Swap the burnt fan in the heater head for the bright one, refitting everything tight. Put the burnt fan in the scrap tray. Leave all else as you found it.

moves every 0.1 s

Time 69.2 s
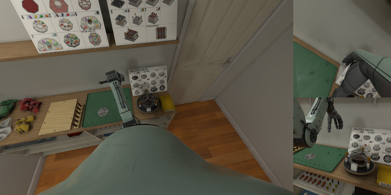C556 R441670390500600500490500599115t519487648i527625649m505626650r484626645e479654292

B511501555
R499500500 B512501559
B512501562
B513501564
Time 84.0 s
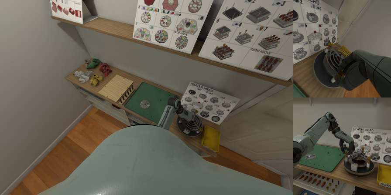C556 R579704329500600500597500474018t520537649i531574650m508573650r486548577e510668260

R500500499500465500500t500511497i499494498m500494498r500500497
R500500499500463500500t499512497i499493498m500493498r500500497
R500500500501464500500t499514496i499492498m500493497r500500497
R500500500501466500500r500501497
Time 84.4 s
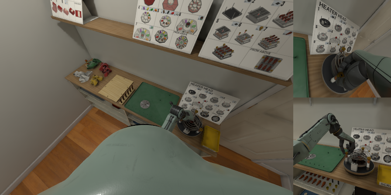C556 R579704329499600499596501528016t521537649i531572650m508572650r486548573e505669249

R500500500501468500500r500501497
R500500500501469500500r500501497
R500500500501470500500
R500500500501470500500t499514496r500501497
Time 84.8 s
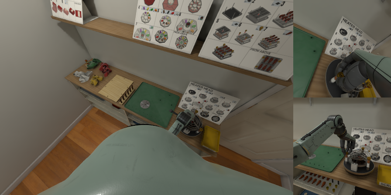C556 R579704329500600500573501569015t521538649i531572650m508572649r486550570e503670245

R500500500501470500500
R500500500500469500500
R500500500500469500500t498514496r500502499
R500500500500467500500
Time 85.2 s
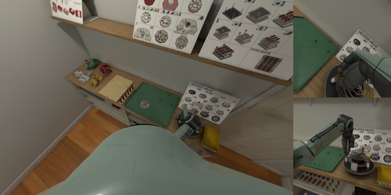C556 R579704328500600500533500594015t520538649i531572650m508572649r486551567e507669247

R500500500500465500500
R501500501500463500500
R501500501500462501500
R500500501499462501500
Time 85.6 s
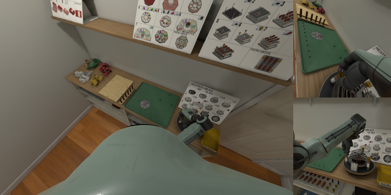C556 R579703329500600500477500597015t520537649i531572650m508572649r486552567e519668254

R500500501499463500500
R500500501500468500500
R500500501500475501500
R500500501499486501500
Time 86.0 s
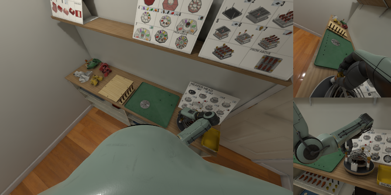C556 R579703329500600501438499579015t520537649i531572650m508572649r486552567e530664261

R500500501499495500500
hold
Rm500495498
Rt499510497i499495498m500496499
Rt500503499i499498499m500499499
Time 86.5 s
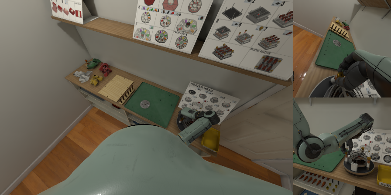C556 R579703329500600500437500578016t520537649i531572650m508572650r486552567e532663262

R500500501499502500500t500499500i500501500m500500499
R500500500500510500500m500501500
R500500500500520500500i500501500m500501500
R500500500500530500500t500500499i500501500m500501500
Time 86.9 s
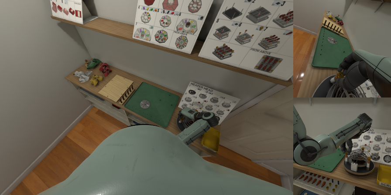C556 R579703329500600500455500589020t519535649i532574650m508573649r486552567e528665260

R499500500500536500500t500498500i500503500m500503500
R499500499500539500500t501494500i500507500m500507501r500498504
R499500500500539499500i499506500r500498506
R499501500500538499500t500497500r500499506
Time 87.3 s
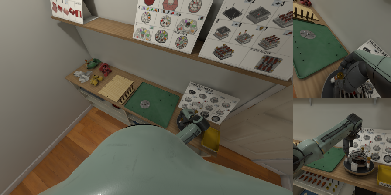C556 R579703329499600499511501599032t520529649i531580650m508580650r486550572e515668252

R499501500501536499500t500501500r500499507
R500500500501534499500m500501500r500499506
R500500499500533499500r500498505
R499500500500532499500
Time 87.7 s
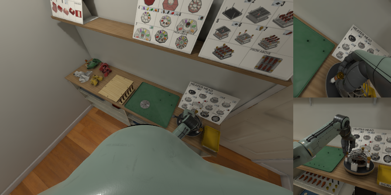C556 R579703328500600500559500581031t520531649i531581650m508581650r486549579e505670246

R499500500500530499500
R500500500500530500500r500500501
R500501500500530500500
R500500500499530499500
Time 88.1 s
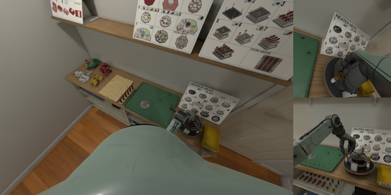C556 R579703328500600501589500546031t520531649i531581650m508581650r486548580e503670245

R500500500499532500500
R500500501500534500500
R500500501499535500500
R499501500499536500500
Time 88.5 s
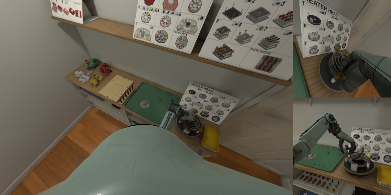C556 R579703329500600501600500496031t520531649i531581650m508581650r486548580e507669252

R500500500499537500500
R500500500499532501500
R500500501499525501500
R500500500499514501500
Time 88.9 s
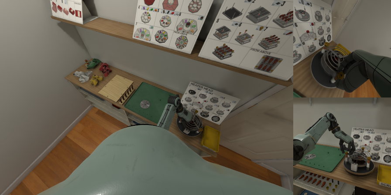C556 R579703329501600501589500454031t520531649i531581650m508581650r486548580e512667263

hold
hold
hold
Rt500504500i500496500m500496500
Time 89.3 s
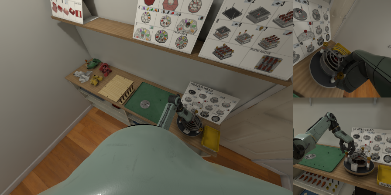C556 R579703329500600500588500453031t520531649i531581650m508581650r486548580e512667265

Rt500505500i500495500m500494500
Rt500505500i500495500
Rt499505500i500495500m501494500
R500500500500499500500t499500500i500495500m501494500
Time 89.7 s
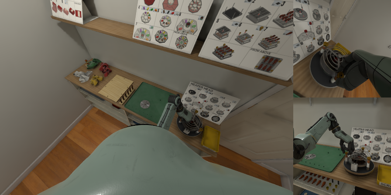C556 R579703329500600500588500453020t520536649i531574650m508574651r486548580e512667265

R500500500i500494500m500499500
Rt500503499i500499500m500498499
R499500500500498500500t501510498i499498499m499496498r500500499
R499500500500490500500t501515496i499496498m500493497r500500496
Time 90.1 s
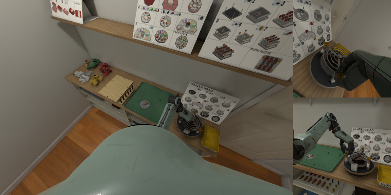C556 R579703328500600500590500457018t520536649i531573650m508573651r486548579e512667264

R500500500500480500500t501512497m500494497
R500500500500470500500t500511497r500500496
R500500500501464500500t500511497i499495498r500500497
R500500500501463500500t500513496i499494498m499493497r500500497
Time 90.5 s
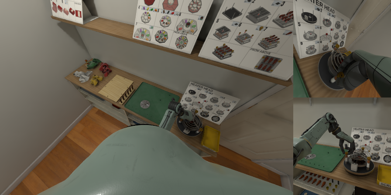C556 R579704329499600499600501502017t520537649i531573650m509573650r486548574e508669254

R500500500501464499500t500515496i499493498m499492497r500501497
R500500500501466499500r500501497
R500499500501468500500r500501497
R500500499501469500500r500501497
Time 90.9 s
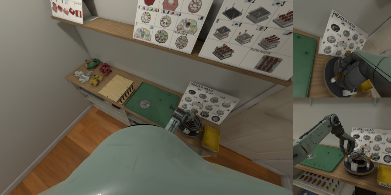C556 R579703329500600500586500551017t520537649i531572650m508573650r486550570e504670246

R500500500501470500500
R500500500500471500500r500501498
R500500500500470500500
R500500500500469500500
